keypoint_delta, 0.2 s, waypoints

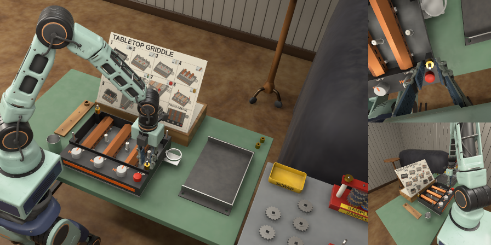R -48 1118 933, 0 100 -1, 92 0 -39, 30. Base. Camera 1241, 5 70 71, 100 -8 0

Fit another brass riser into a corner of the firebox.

R500472500
